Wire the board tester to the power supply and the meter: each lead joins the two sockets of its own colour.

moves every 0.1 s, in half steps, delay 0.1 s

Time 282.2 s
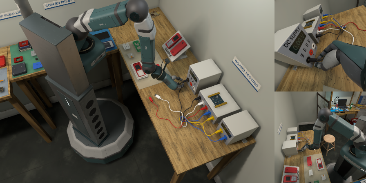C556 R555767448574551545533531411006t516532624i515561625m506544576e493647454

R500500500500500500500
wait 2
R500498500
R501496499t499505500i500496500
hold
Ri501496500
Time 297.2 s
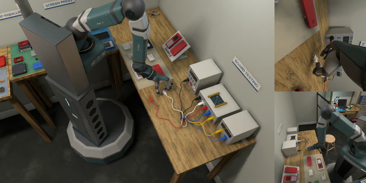C556 R531774434524579444592500540017t517525606i517569607m506543574e489642450

R500516500
R500510500t500505500i500495500
hold
R499502501
Ri501495500
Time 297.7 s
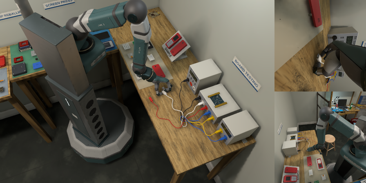C556 R531777434525579443592500540011t517528606i517565607m506543574e491645450

Rt501502500
Ri501495500
Rt500503500i500495500
Rt500503500
Rt500501500i499500500
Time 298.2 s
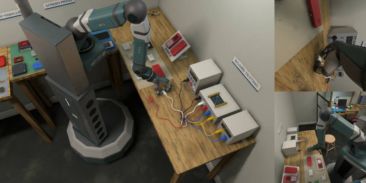C556 R531777434525579444592500540006t517531606i518560608m506543574e491645450

Rt500501499i500498499m500500499
Rt501501499m500500497
Rt501502499i501497499
R500502500501502501500m500500497
R499502499510508504500m500500497
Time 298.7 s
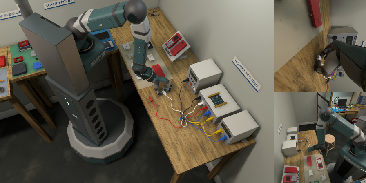C556 R531777434525579444592500540005t518532606i518560607m506543572e491645450

R499502499519516507500
R500502497527524509500m500500497
R500502497533530509500
R500502497534534508500
R500504497534536508500m500501498
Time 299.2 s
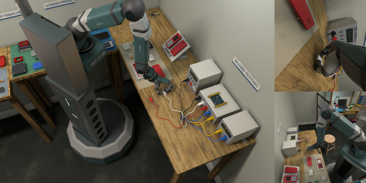C556 R530777434510591459598499521004t518533606i519560607m506544568e488640449

R499504499534538505500
R499502499533540501500
R498502496530540498500
R498502496528540496500
R499502499530542495500
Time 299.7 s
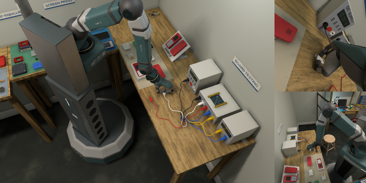C556 R530778435499599487599499485005t518533606i519560607m506545566e486639447

R499502499530542492500
R499502499527540489500i500497499
R497502497525540488500t499501500
R497502497525540485500i500496499
R499502499525540482500
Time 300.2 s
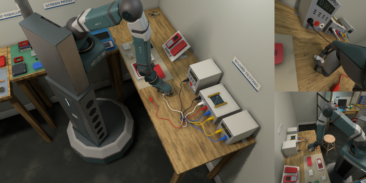C556 R530778436508599512586500449005t518533606i518560608m506545566e486640445

R497502500526538481500t500501499
R497504500525536480500
R497504500523536475500
R497504500523534473500
R497506500521530473500
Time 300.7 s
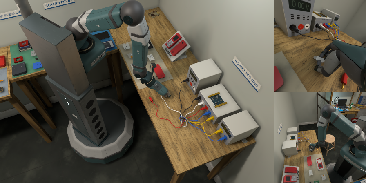C556 R530778436534590527563500423005t517533606i518560608m506544566e489645443

R497508500518524476500
R499508501511514486500
R499510501
hold
R499510501500500500500
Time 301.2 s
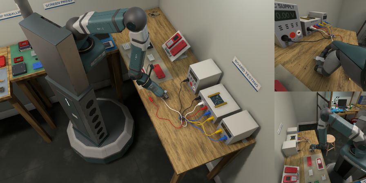C556 R531778436551581530551500414005t518533606i518560607m506544566e491649443

hold
hold
Rt500503499i501495498m500500501
R499510501500500500500t500509497i502489495
R499508501504506493500t501515492i503484490m500499500
R499506501509512481500t501518491i503482489m500500498
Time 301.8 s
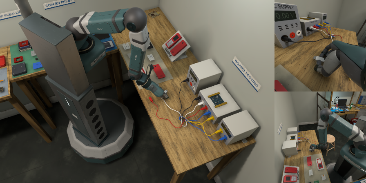C556 R531778436552580530550500414004t518533606i519560607m506544567e491651442

R500504503512516470500i503481488m500500497
R500502503513516463500
R500502500509512464500m500501498
R500502500505508469500t502519489
R500494500502504480500
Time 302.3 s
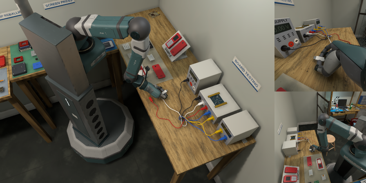C556 R531777437573561529539497408004t517533606i519559608m506545564e495662441

R500482500
R499466499
R499456499t503516492i503484491m500500499
R500462500t502511494i501488494m500500498
R500472500t502508496i502491496
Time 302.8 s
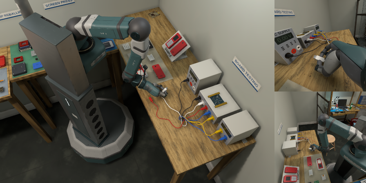C556 R532769437579554528537495407003t517534606i518558607m506545563e493658441

R500486500i502491496
Rm500500501
hold
hold
R508504494500500500500
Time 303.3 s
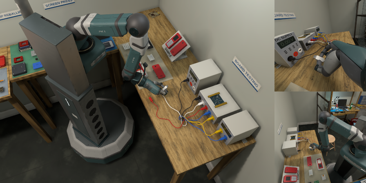C556 R532767437579554529537495407004t517533606i519559608m506545562e493656442

R517510485501502501500
R525516477
R530520474500502503500
R529520475500502503500
R524520478t501510495i502489494
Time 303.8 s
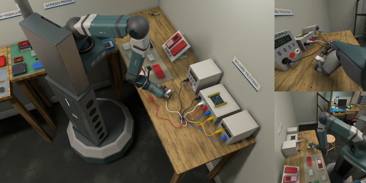C556 R538771431579556527536496407004t518533606i519559608m506545563e493658440

R517518485t501509496i501490495
R508518494
R503516500
R503516500
R501514499
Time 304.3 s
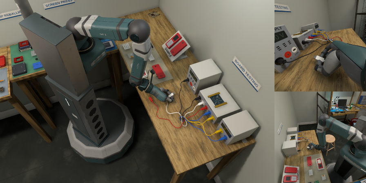C556 R541776430579556527535496407004t518533606i518559608m506545563e494663439

R500510500
Rt500510495i502489494
Rt500512494i502488493
Rt500514493i503486492
Rt501516492i504484490
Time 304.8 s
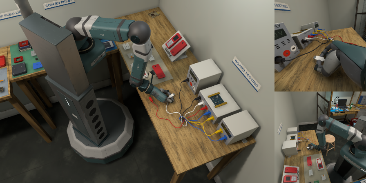C556 R541777430578556527535496407004t518533606i518559608m506545563e494664439

Rt501518490i504482488
R499506501501500499500t501519489i504481487
R499508501501500496500
hold
R500508503
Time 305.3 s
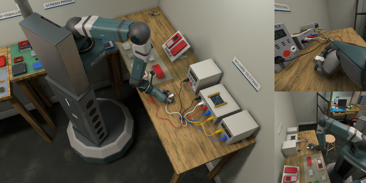C556 R541777430579555527535495406003t518533606i519558608m506545562e494664439

R500508503503500500500
hold
R501506501
R509494503503500500500
R518478504503498503500
R536452506504496504500
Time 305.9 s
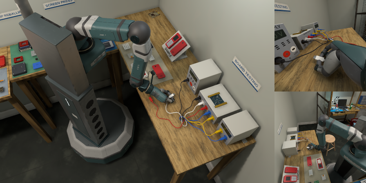C556 R543775429578556527535496407003t517533606i519558608m506545562e494662439

R548436507504496507500t501516492i503485491
R561448508504494510500t501511494i502488493m500500499
R568474507505494513500t501509496i502491495
R567500508503494511500
R554518510502494507500t501511495i502489494
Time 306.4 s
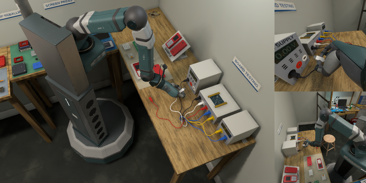C556 R558766432572561534540503408004t517533607i519558608m506545562e491649445

R538526509500496503500t501513493i501487492m500500501
R526524508t502515492i502485491
R516516507500498500500t501511494i498489493
R509512503t503509496i495492496
R504506501
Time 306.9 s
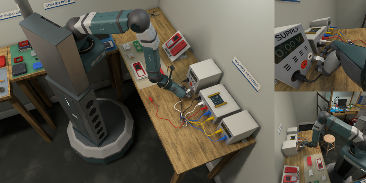C556 R565771434570562536543504410003t516533607i518558607m506545563e494655446

hold
hold
hold
R501498499497498503500
R503496500496496507500
R503494500495496509500
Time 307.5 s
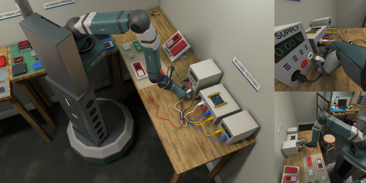C556 R565771434569563536544504410004t517533607i518558608m506545563e494654447

R503494500496496507500
hold
hold
R500500500499500501500
hold
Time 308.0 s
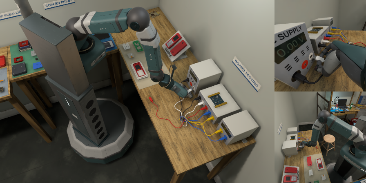C556 R566771434565567536545504411004t517533607i518558608m506545563e493652447

hold
R503500500500500503500
R507500501502500507500
R509500503
R509500503
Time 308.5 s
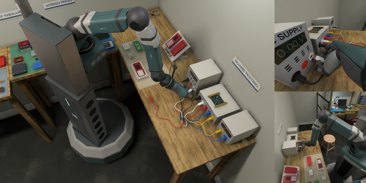C556 R567771434563569537546506411004t517533607i518558608m506545563e493652447

R509500503500498500500
R507500504
R506500503
R504500501
hold
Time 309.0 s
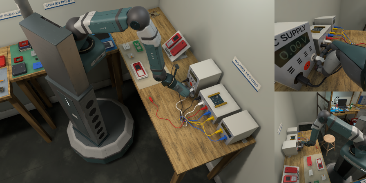C556 R568771434562569537546506412004t517533607i518558608m506545563e493652448

hold
R503498503t502512494i503488493
R503496503501500499500t502514492i503486491
R504494504507506490500t502516491i502484490
R504492507514512477500t503517490i500483488
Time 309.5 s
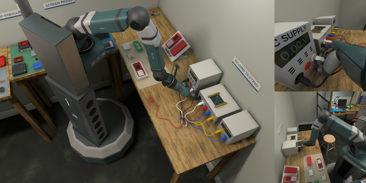C556 R569771435563568537546506411003t516534606i521558608m506545563e494653448

R504490507518514473500t505519489i503481487
R506490506518512473500
R507490507515510476500i504481488
R509488505511506480500
hold
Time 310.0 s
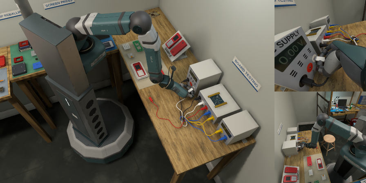C556 R569770436579548538538511408003t514534606i518559608m506545562e496659448

R509486503
R509486503500500497500
hold
hold
R510482501
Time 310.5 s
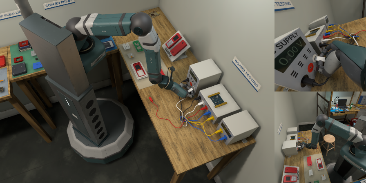C556 R569770436581545538537512408003t513535606i518559609m506546562e496659448

R510480501
hold
R507490504
R504490507i505479484
R504488507
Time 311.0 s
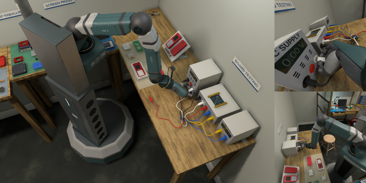C556 R570768436581545538537511408003t513535606i518560610m506546562e496659448

R504486504
R506486503
R506490500
R506492500
hold
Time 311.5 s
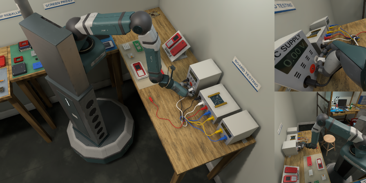C556 R570768436581545538537511408004t514534606i518560610m506546562e496658448

hold
R507492504t506522486i506476481
R509492505t506523485i506475480
R511490505500498497500
R513490507
R514490505
R516490507
R519488507
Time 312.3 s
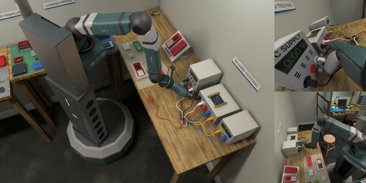C556 R570768436581545538537512408004t514534606i518560610m506546562e496658448

R520488508
R521488509
R521490509
R521490509
hold
hold
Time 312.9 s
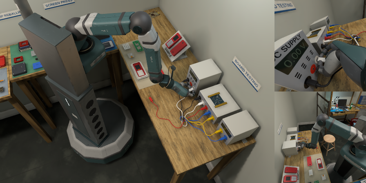C556 R571768437581545539538512408004t513535606i518560610m506546561e496658449

R520486511499498499500
R519484512
R520484514
R517488511
hold
R517492511
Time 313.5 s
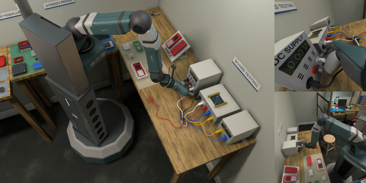C556 R571767437580545539538512408004t514535606i518561610m506546561e496657449

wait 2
R509496505
R500500500499500499500t506518489i505480486m500499501
R497500500499500499500t502507497i502492496m500500501
Rt500499500i500501500m500501500
R499500501t500496501i500503500
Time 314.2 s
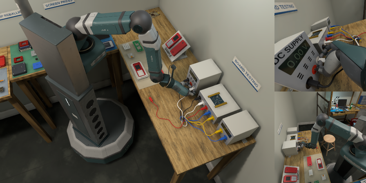C556 R571767437581545538538510408005t514534606i518561611m506546562e496658449

R500500500t499494501i499506500
Rt500490500i498510498m500499502
Rt502494499i499507497m500498506
Rt503497499i500503498m500496509
Ri500499499m500496509
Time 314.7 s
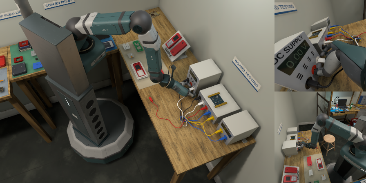C556 R571767437581545538538510408018t514525606i517570608m507545565e496658449

R494504500494498503500m500499509
R490508499489496506500m499501509
R489510497486494506500t501500500m499501506
R487508496486494506500m499502505
R491506497490496504500m500501503
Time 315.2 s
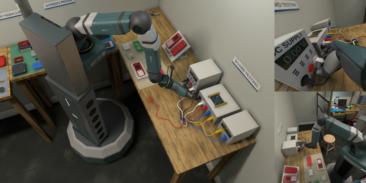C556 R568769436577552537541504409016t517525606i517569608m506543577e495657448

hold
hold
R501504501
R503508500t501505500i501495500m500500497
hold
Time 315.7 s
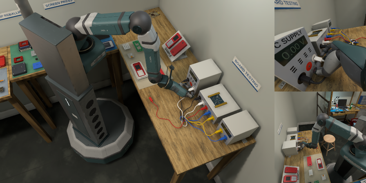C556 R568770436577553536541502409015t517526606i517568608m506544578e496658447

R501504501i501495500m500500497
Rt500502500i501495500
Rt499497500i500495500
Rt499496500i500495500m500499499
Ri500495500
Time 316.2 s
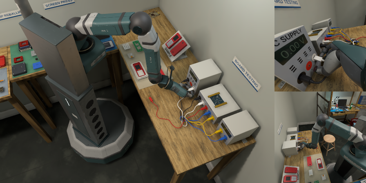C556 R568770436577553537542502409010t517528606i518560608m506544575e496659448

Ri501495500
Ri500497500
Rt500503499i500497498
Rt501507498i501495496m500500497
Rt501510497i502492495
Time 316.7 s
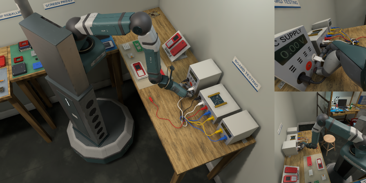C556 R568770436577553536542503409007t517528606i518557608m506543574e496659448

Rt501509497i502491495m500500497
Ri502490495m500500497
Rt500507497
Rt500507497i501489495m500500497
Ri501488494m500500497
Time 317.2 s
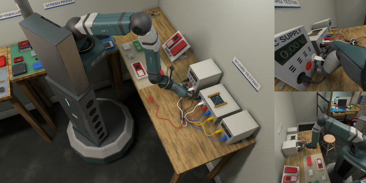C556 R568770436577553536541502409005t518532606i519558609m506544572e496659447

hold
Rt501508496m500500497
Rt501509495i503486493
R500498500t501511494i503484491m500500497
R501496501t501512494
R501494501m500500497
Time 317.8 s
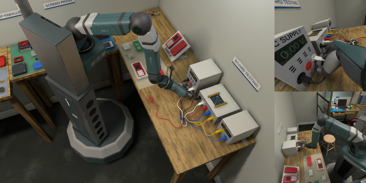C556 R568770435577553536541502409005t518532606i518558609m506545571e496658447

R503494503
R503496503
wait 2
R504494504t502518490i503478485m500500497
Rt503521487i504476482
R507494504
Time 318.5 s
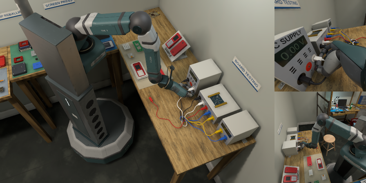C556 R568769435577553536541503409005t517533606i519558610m506546570e495657448

R507496504i505475482m500500497
R507496504t503521487
R509498505
hold
R510498507500498500500
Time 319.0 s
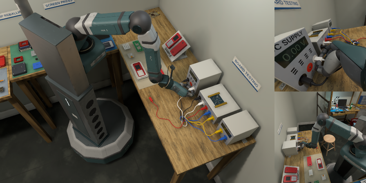C556 R569769435577553537542503409005t517533607i518558609m506547569e495657448

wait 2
R511498505t504523485i506474480m500500497
R514498505i506473480
R516498507t504524485
R516498507m500500497
hold
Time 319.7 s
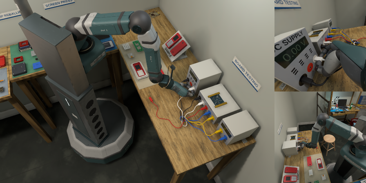C556 R569769436576553537542503409006t517533606i518558609m506548568e496657448

hold
R516498507
hold
R519498507499498499500
R520498508
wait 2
R509498503
R500500500499500499500t504523486i506473480m500499498
R499500499500500500500t503517490i504481486m500498500
Rt501503497i501497495m500497502
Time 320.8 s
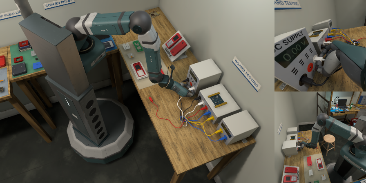C556 R569769436577552536542502409005t517533607i518558610m506548568e496657448

Rt501493501i499510498m500496505
R500500500500500500500t500490502i498512498
Rt500489502i498513499m500497504
Rt500495499i499506500m500498504
Rt500500498i500501500
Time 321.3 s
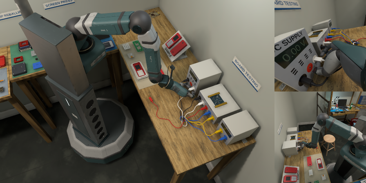C556 R569768435577553536541503409020t517523608i517571607m506544573e495657448

R500500503
R499492501
R491478497i500499500
R474458489500504500500
R459444483500506500500
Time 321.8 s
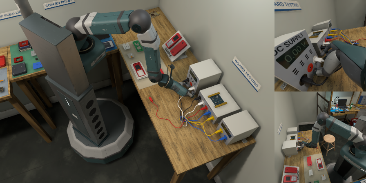C556 R567765435577553536541503409018t517524606i517570607m506543576e493652447

R459446483500506500500m500500499
R467458485500504500500
R483478492m500501499
hold
R500500500500500500500
